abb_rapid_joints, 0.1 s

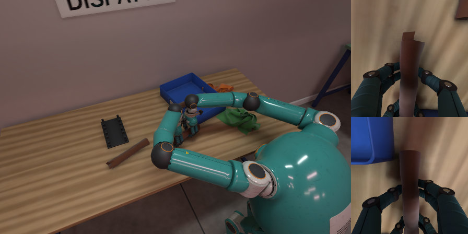R joints 117 3 -67 45 83 -94 -118, 519 170 44, 2 -1 -100, -100 -7 -2, 22, tips 0 -20 145, 12 18 146, -12 21 147. L joints 115 78 -94 103 -78 76 51, 512 271 38, 1 -1 -100, 100 7 1, 25, tips 0 22 146, 12 -21 147, -12 -20 147. Torso joints 413. Base. Camera -80 675 977, 57 -39 -72, -56 -83 1
T_ROB_R: MoveAbsJ [116.8,2.5,-66.8,44.5,82.9,-94.0,-118.1], vmax, fine, tool0;
T_ROB_R: g_MoveTo 22.3;
T_ROB_R: Set_thumb [0.0,-19.5,144.9];
T_ROB_R: Set_index [11.5,18.4,146.2];
T_ROB_R: Set_middle [-11.5,21.4,147.0];
T_ROB_L: MoveAbsJ [115.2,77.6,-94.4,102.6,-78.1,75.9,51.1], vmax, fine, tool0;
T_ROB_L: g_MoveTo 25.0;
T_ROB_L: Set_thumb [0.0,21.7,145.9];
T_ROB_L: Set_index [11.5,-20.7,146.7];
T_ROB_L: Set_middle [-11.5,-20.0,146.7];
Set_torso [413.5];
Set_base [0.0,0.0,0.0];

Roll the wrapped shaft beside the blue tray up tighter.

T_ROB_R: MoveAbsJ [118.4,4.4,-66.4,48.3,83.8,-95.5,-115.1], vmax, fine, tool0;
T_ROB_R: g_MoveTo 7.8;
T_ROB_R: Set_thumb [0.0,-12.5,142.9];
T_ROB_R: Set_index [11.5,13.5,145.2];
T_ROB_R: Set_middle [-11.5,13.5,145.0];
T_ROB_L: MoveAbsJ [117.7,79.5,-93.6,104.4,-77.1,78.0,51.8], vmax, fine, tool0;
T_ROB_L: g_MoveTo 10.0;
T_ROB_L: Set_thumb [0.0,13.7,143.9];
T_ROB_L: Set_index [11.5,-15.7,145.7];
T_ROB_L: Set_middle [-11.5,-15.0,145.8];
Set_torso [410.3];
